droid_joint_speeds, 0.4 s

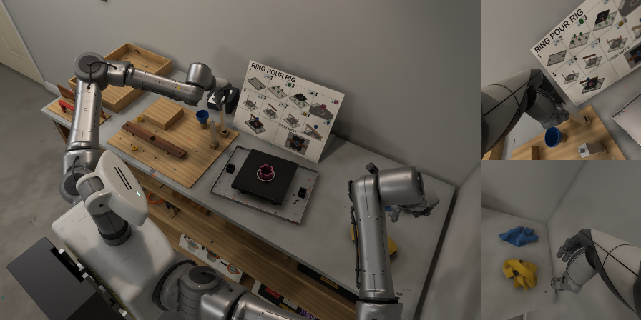R joints 63 97 -31 111 80 -93 58, 566 -521 1203, 1 0 -100, 89 -45 1, 46, tips 14 20 134, 25 82 135, 6 82 135, -11 43 71. L joints 106 68 -102 109 71 -60 78, 716 240 1050, 0 0 -100, -99 -11 0, 4, tips 16 -32 134, 18 -58 136, 7 -47 72, -11 -44 63. Torso joints 646. Base. Camera -76 -501 2002, 49 41 -77, 63 -77 0

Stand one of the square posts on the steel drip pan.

[0.00, 0.00, 0.00, 0.00, 0.00, 0.00, 0.00, 0.56, 0.000, 0.000, 0.000, 0.000, 0.000, 0.000, 0.000, 0.000, 0.000, 0.000, 0.000, 0.000, 0.02, 0.00, 0.02, -0.01, 0.03, -0.02, -0.02, 1.00, 0.000, 0.000, 0.000, 0.000, 0.000, 0.000, 0.000, -0.003, -0.009, 0.000, -0.006, -0.007, 0.000, 0.000, 0.000, 0.000]
